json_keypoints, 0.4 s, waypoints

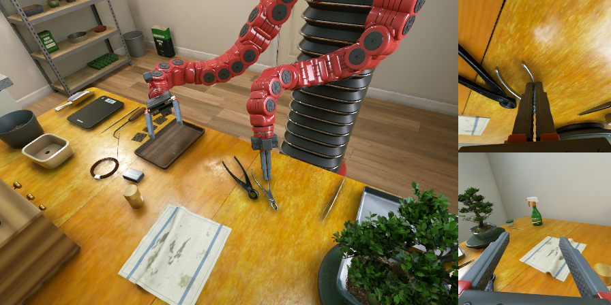R 673 -288 229, 67 73 -7, 69 -66 -28, 80. L 539 -20 21, 40 31 -86, -62 78 0, 3. Camera 1035 184 679, -57 -41 -71, -52 85 -7
{"right": {"points": [592.2, -376.2, 237.7, 638.5, -254.9, 243.4, 707.8, -321.2, 215.1]}, "left": {"points": [491.4, -57.6, 124.5, 531.9, -11.0, 21.0, 546.0, -28.8, 21.0]}}

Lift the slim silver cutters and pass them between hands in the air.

{"right": {"points": [590.9, -376.3, 237.4, 637.3, -255.0, 243.1, 706.6, -321.4, 215.0]}, "left": {"points": [501.3, -48.6, 181.6, 547.5, -7.8, 78.1, 557.1, -25.4, 77.4]}}
